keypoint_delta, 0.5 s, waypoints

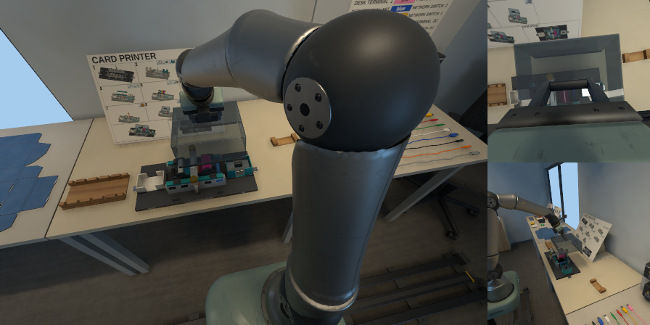R -118 411 525, -7 90 43, 98 -1 17, 70. Base. Head -11 50. Camera 671, 0 77 64, 100 0 0

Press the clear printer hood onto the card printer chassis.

R438515444507500498486501498 B500500500
